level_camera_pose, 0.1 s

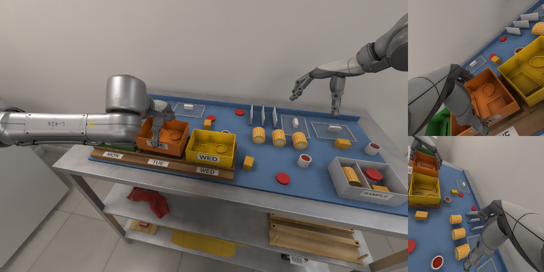R 324 281 451, 0 100 0, -58 0 82, 104, tips 9 -10 133, 25 112 135, 6 113 135, -11 113 131. L -133 385 449, -4 100 7, -21 6 -98, 104, tips 9 10 132, 25 -112 133, 6 -112 135, -11 -112 131. Base. Head 0 42. Camera 495, 0 67 74, 100 0 0
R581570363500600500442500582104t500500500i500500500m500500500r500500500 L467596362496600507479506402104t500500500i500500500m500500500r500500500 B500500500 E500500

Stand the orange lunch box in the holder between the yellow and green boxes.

L467598362496600507480506402091t497486501i499517503m500514501r500507501
